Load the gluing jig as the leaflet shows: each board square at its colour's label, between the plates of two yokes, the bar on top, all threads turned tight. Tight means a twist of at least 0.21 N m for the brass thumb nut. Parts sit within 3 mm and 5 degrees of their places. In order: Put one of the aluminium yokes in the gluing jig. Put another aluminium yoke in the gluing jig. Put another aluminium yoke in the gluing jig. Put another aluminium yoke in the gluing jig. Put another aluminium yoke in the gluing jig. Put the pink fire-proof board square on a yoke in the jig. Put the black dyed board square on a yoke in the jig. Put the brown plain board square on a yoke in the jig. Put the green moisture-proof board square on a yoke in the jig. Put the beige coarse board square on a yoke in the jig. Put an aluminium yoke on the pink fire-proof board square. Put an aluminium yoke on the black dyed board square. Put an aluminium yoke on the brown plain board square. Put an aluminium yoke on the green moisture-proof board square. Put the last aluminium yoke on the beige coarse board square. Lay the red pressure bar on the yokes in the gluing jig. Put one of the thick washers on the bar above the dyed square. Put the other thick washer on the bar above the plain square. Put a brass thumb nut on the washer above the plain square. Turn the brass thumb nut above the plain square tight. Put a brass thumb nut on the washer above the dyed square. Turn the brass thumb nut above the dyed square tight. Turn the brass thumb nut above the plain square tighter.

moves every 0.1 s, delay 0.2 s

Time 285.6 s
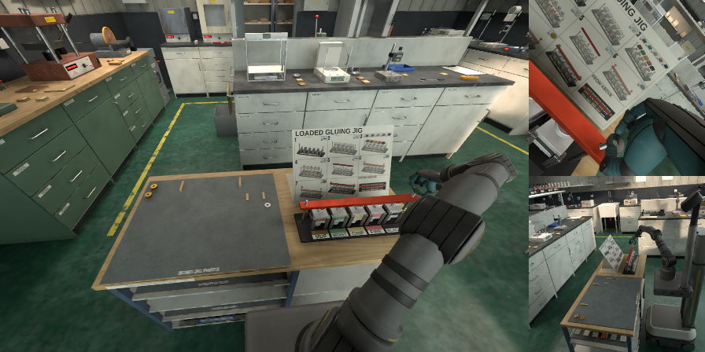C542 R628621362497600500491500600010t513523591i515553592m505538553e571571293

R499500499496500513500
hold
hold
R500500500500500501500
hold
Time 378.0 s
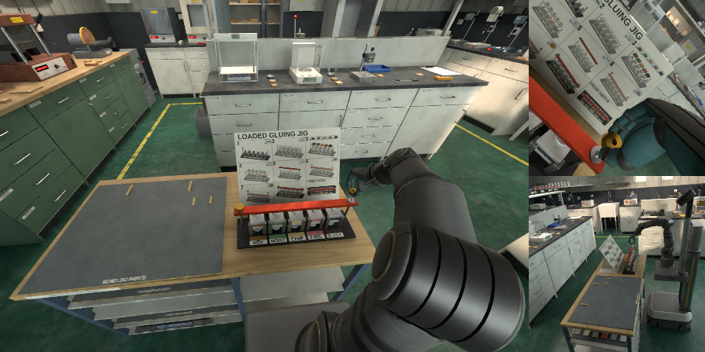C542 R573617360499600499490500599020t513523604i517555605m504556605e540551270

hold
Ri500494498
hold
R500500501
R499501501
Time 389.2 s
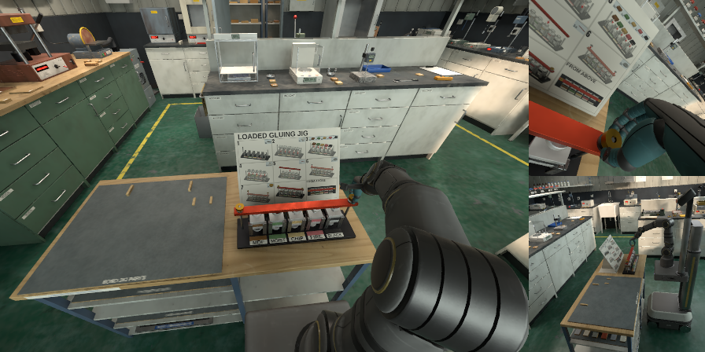C542 R574624360499600499541501591019t512524604i518557605m503555605e538551267

R501499502500554499500
R501499502500562499500
R501499502500569498500
R501499502500575498500t504513496
R501499501499576498500
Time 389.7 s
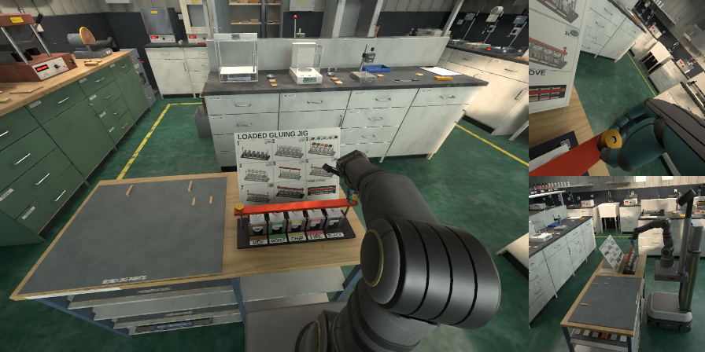C542 R574624360498600500594502534019t511523604i518556605m503554605e538552275

R501499501499577499500
R501499501499577499500
R501500501499577499500
R501500500499569499500t505515496m501498499
R501499500499547500500
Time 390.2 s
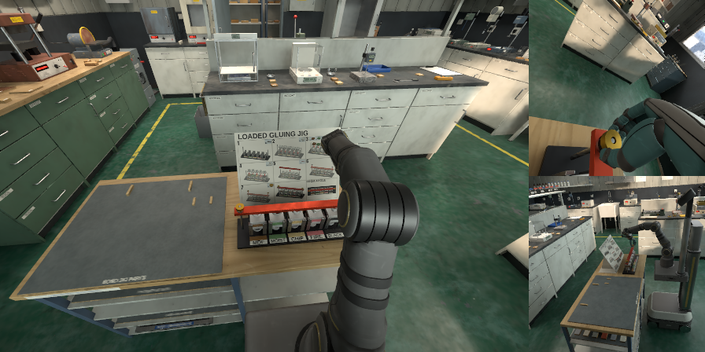C542 R577622364500600501574501433019t512523604i518556605m503554605e543560304

R501499500499524500500
hold
hold
hold
Rt503510497i500493498m500498499
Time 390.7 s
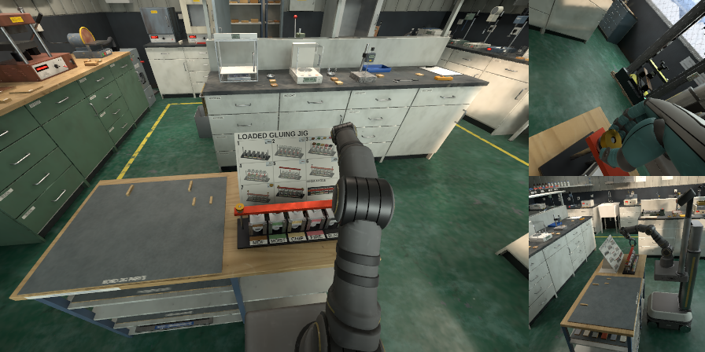C542 R577622364500600500541500409019t512523604i518556605m504554605e545566311

R501499500500498500500t501502500i500498500m500499500
R501499500500495500500t500499500i500501500m500501500
R501499500500491500500t500499500i500502500m500502500
R501500501499482500500t500498500i500502500m500503500
R501500501499472500500t500498500i500503500m500503500
R500499501500456500500i500501500
R500499500500443500500
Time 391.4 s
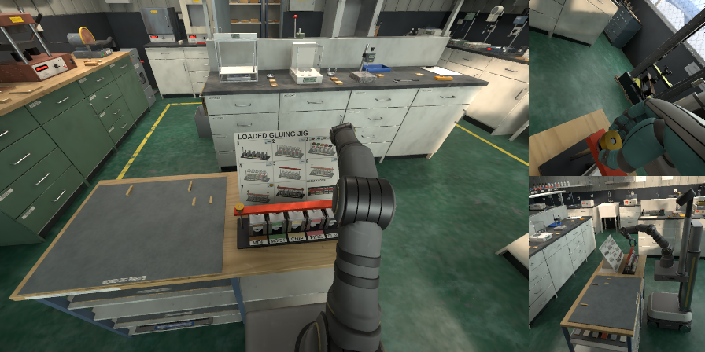C542 R577622364500600500552500414025t512520604i518558605m503557605e544564309

R500499500500434500500m500501500
R499499500500430500500t501499500i500501500m500502500
R500499500500429500500
R499499500500429500500
R499500500500429500500
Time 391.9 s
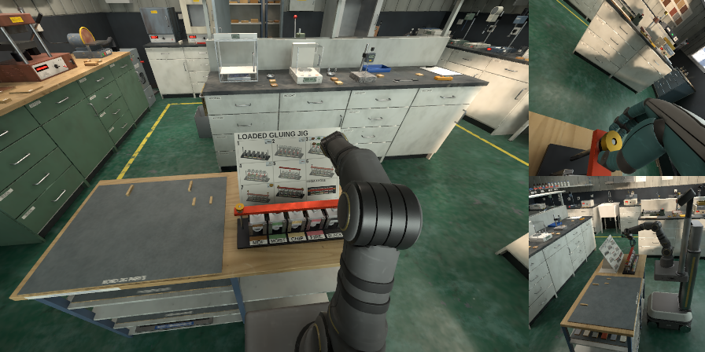C542 R577622365500600500600500491028t512518605i518560605m503560605e541553290

R499500500501431500500
R500499500501437500500
R501499500501445500500
R502499500501451500500
R502499501501453501500
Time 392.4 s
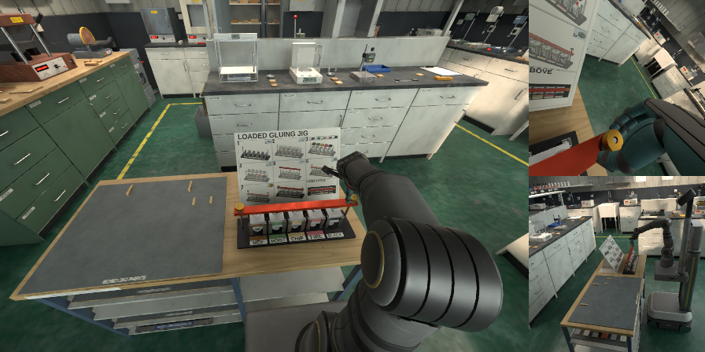C542 R573624360500600499566501576029t513518605i518560605m503560605e538551268

R502499501501454501500
R502498501501453500500
R501499501501448500500
R500499502501441500500
R500499502501434500500
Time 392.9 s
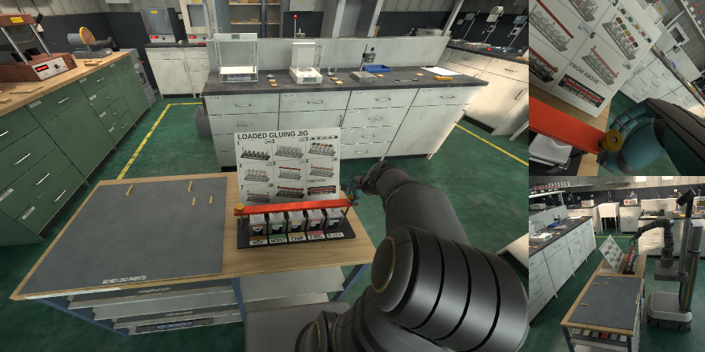C542 R574624360500600499512501599029t513518605i518560605m503560605e540551269

R501499502501430501500
R501499501501429501500
R501500500500428501500
R500500500500428501500
R500501499499428500500
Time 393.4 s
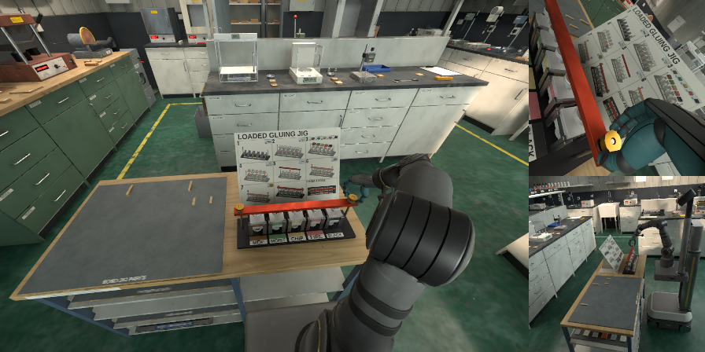C542 R574624360501600500428500569029t513518605i518560605m503560605e547557289

R500501499499429500500
R501501499499431500500
R501501500499448501500
R501500500499469500500
hold
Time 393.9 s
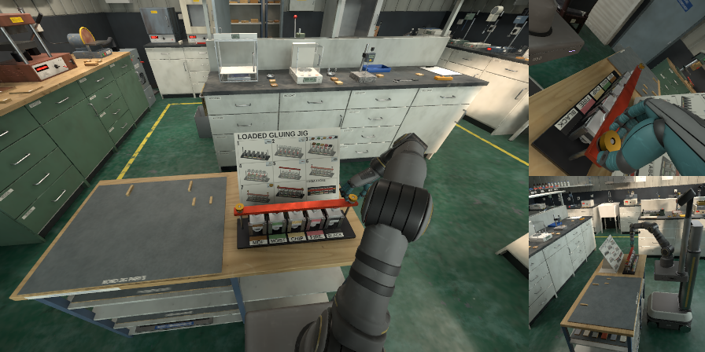C542 R577622364500600501405500469029t513518605i518560605m503560605e558569310

hold
hold
R500500500500502500500t500502500i500499500m500499500
R499500500500503500500t500506500i500495500m500496500
R500500500500505500500
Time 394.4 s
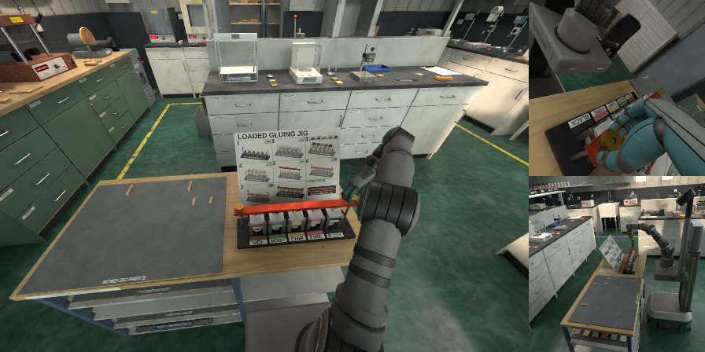C542 R577622364500600500409500459029t513518605i518560605m503560605e558570312

R500500500500508500500t500502500i500495500m500496500
R500500500500517500500t500499500i500495500m500495500
R500500500500528500500i499500500
R500500500500544500500m500498500
R500500501500557500500t501509498i499495498m500500499
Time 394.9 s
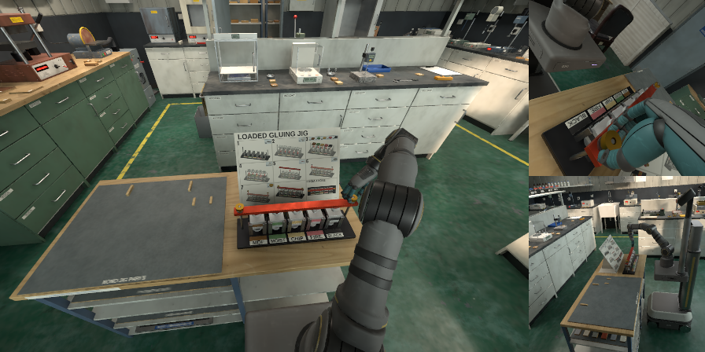C542 R577622364500600500403500475023t512519605i518555606m503554605e558568309

R500499501500567500500t501515496i500490497m500497498
R500499501500570500500t502518495i500487497m500495498
R500499501501571501500m500494498
R500499500501571500500
R500499500501571500500
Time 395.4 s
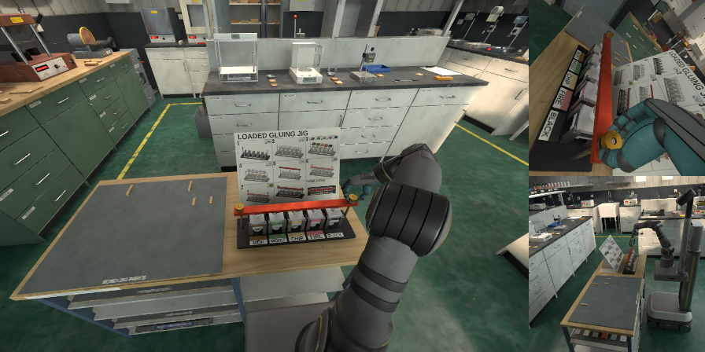C542 R574624360500600499420501560020t513522604i518554606m503555605e548557289

R501499500500570500500
R501500500500563500500
R501500500500556500500
R500500500500550499500
R500499500500547499500
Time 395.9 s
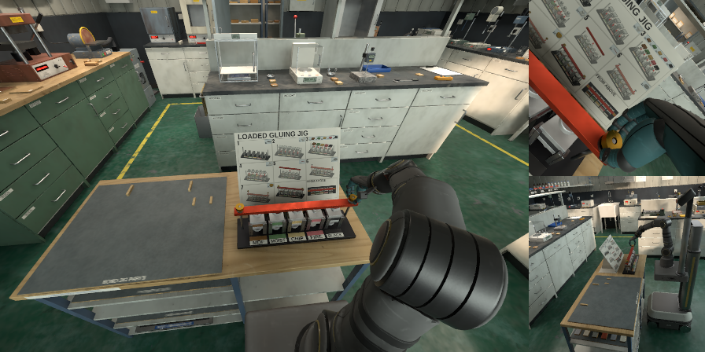C542 R577623364499600499502501600020t512523604i518555606m503555605e543549274

R500499501500545499500
R500500501500546499500
R501500501500551499500
R501499501500557499500
R501499500499564499500t503514496i499487495
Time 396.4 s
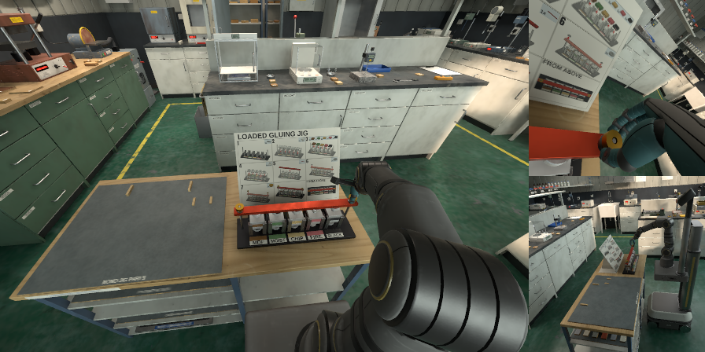C542 R576623364499600500563501577020t512523604i518555606m503556605e540549272

R501499500499568498500
R501499500499570498500
R501499500499571498500
R501499500499571499500
R500499500499572500500
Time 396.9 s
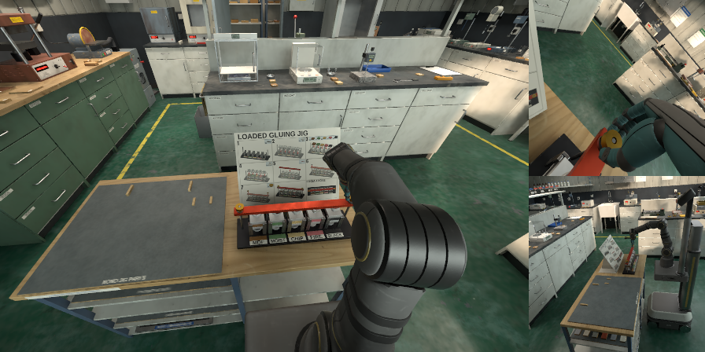C542 R577623364499600501600501495020t513523604i519555605m503555605e541552288

R500499500499571500500
R500499500499570500500
R500499500499554500500
R500499500499533500500
hold
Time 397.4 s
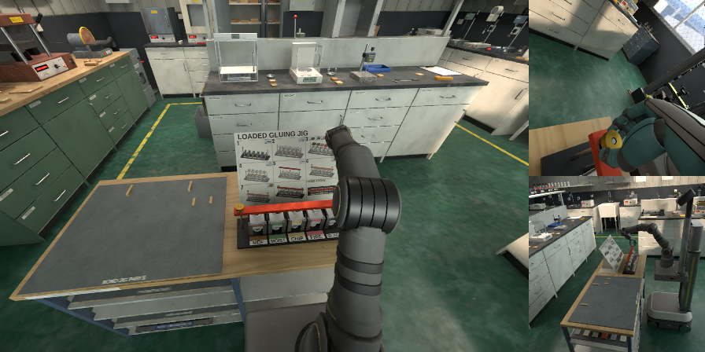C542 R577623364500600500546500411020t513522604i519555605m503555605e544565310

hold
Rt502512497i498490497m501496498
Rt502511498i498491498m501496499
hold
Rt502510498i499492498m500496499
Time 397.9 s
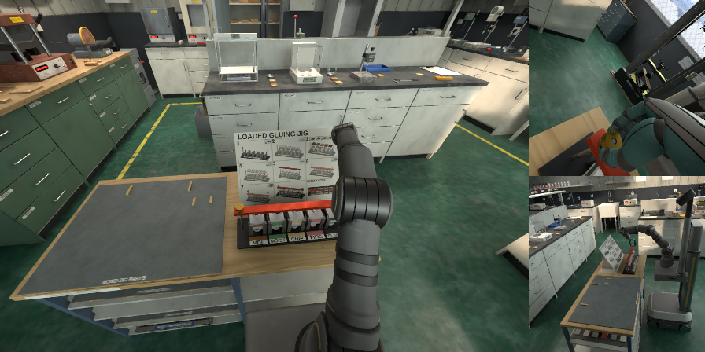C542 R577623364500600500540500408020t513522604i518555605m503555605e545567312

R499499500500499500500t501505499i500496499m500498499
R499500500500498500500t500500499i500500499m500500499
R500500500500496500500t500499500i500501500m500501500
R500499500500493500500t499498500i500501500m500502500
R500499500500486500500t500498500i500502500m500503500
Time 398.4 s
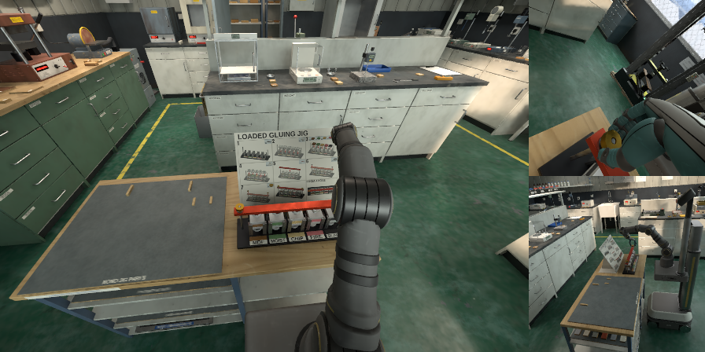C542 R577623364500600500542500409023t513521604i518557606m503556605e545566311

R500499500500476500500t500497500i500502500m500503500
R500500501500461500500
R500500501500446500500t500499500i500502500
R500500501500436500500m500501500
R500499500500431500500
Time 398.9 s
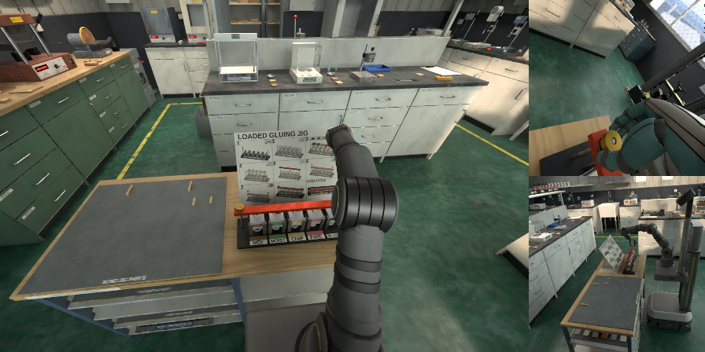C542 R577623364500600500573500432029t513518605i518559606m503559605e542561305

R500499500500430500500t500501500
R499499500501429500500
R499499499501429500500
R499499499501429500500
R500500499500435500500
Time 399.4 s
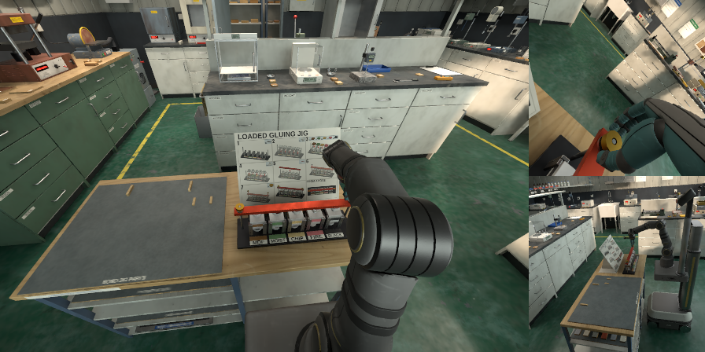C542 R574624360499600500597501525029t513518605i518560606m503560605e538552278

R500499500501443500500
R501499501501450500500
R502499501501454500500
R502499501501455500500
R502499501501455500500
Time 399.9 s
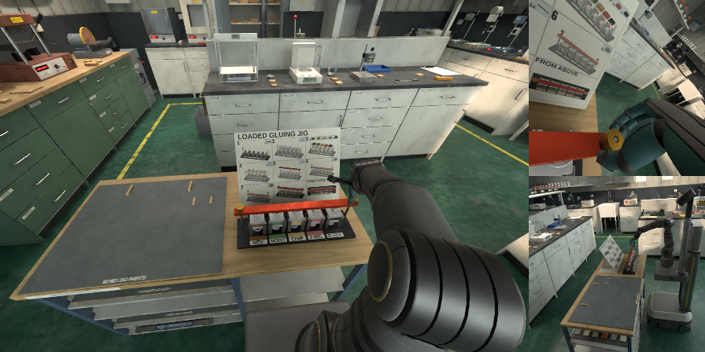C542 R573624360500600499548501588029t513519605i518560606m503560605e538551267

R501499501500451500500
R501499501500443500500
R500499502501436501500
R500498502501431501500
R500499502501429501500
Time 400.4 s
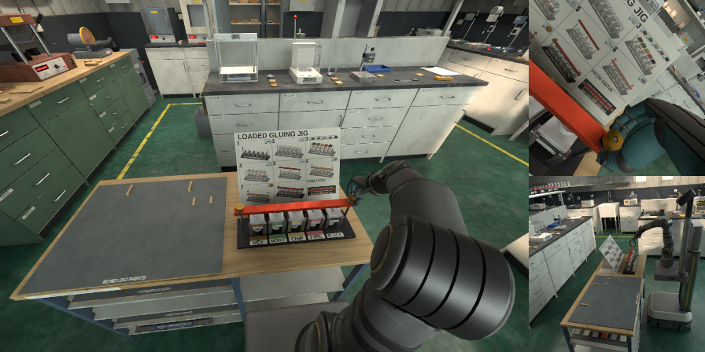C542 R574624360501600499477502597029t513519605i518560606m503560605e541552274

R500500501501429501500
R500501500500428501500
R500501499499428501500
R500501499499428501500
R501501499499429500500
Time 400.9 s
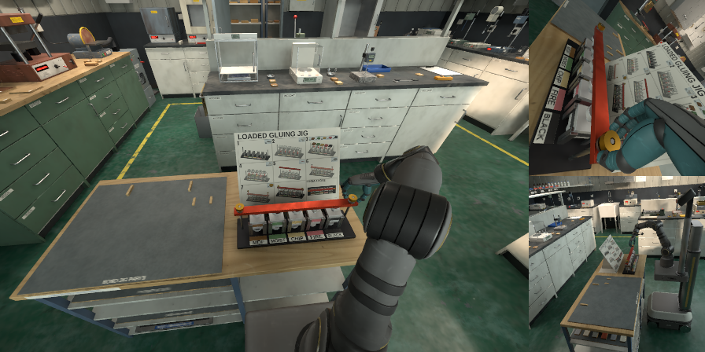C542 R574624360501600501406500533029t513519605i518560606m503560605e550561295

R501501499499440500500
R501500500499461500500
R500500500
hold
R500500500500499500500
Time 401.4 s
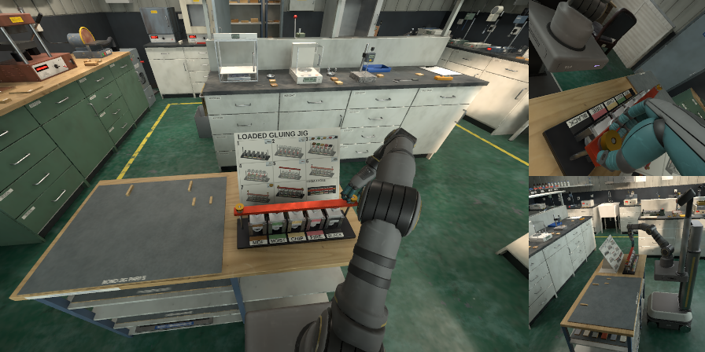C542 R577623364500600500408500461029t513518605i518560606m503560605e558570311

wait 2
R500500500500501500500t500503500i500496500m500498500
R500500500500502500500t500505500i500493500m500495500
R500499500500505500500t500505500m500495500
R500499500499508500500t499500500i500495500m500495500
R500499500499517500500i500498499m500495500
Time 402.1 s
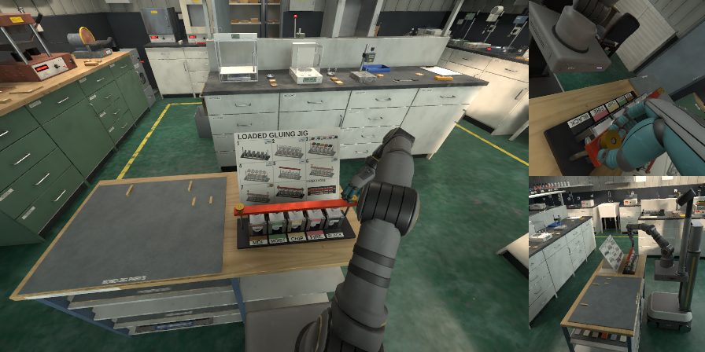C542 R577623364500600500408500461023t513521605i518557606m503556605e558570311

R500500500500528500500t500505499i499494499m500499500
R501500500500544500500t501513497i499491497m500498498
R501500501501558500500t502518495i499487496m500496498
R500499500500566500500t503518495m500496498
R500499500500570500500t504517495i499487496m500495498
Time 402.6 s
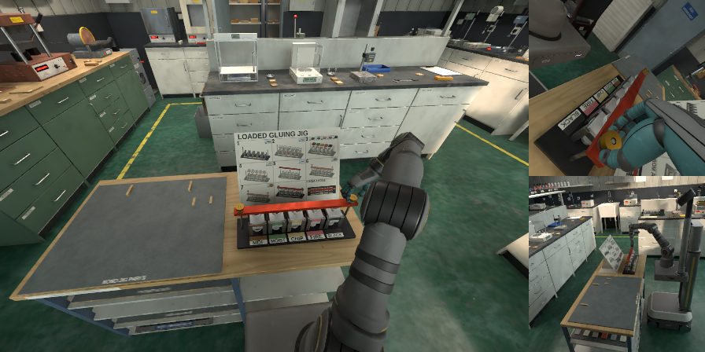C542 R577623364500600500400500504020t511522604i518555606m503555605e557564305

R500499500500571500500
R500499500500571500500t505517495
R500499500501571500500m501497499
R500499500500569500500
R500499500500563500500
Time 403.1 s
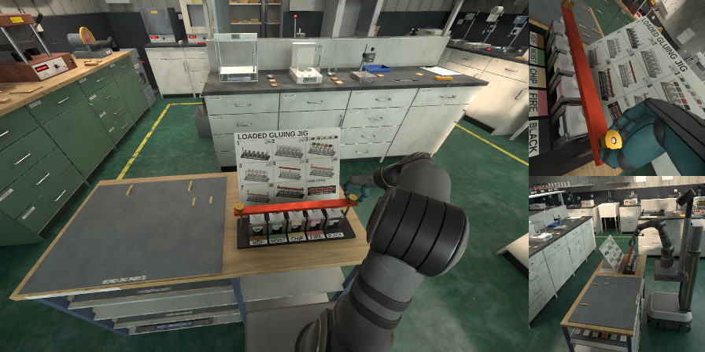C542 R574624360500600499450501587019t512523604i518555606m503554605e544553281

R500500500500556500500
R500500500501550499500
R499499500500547499500
R499499501500545499500i499485495m500495498
R499500501500546499500
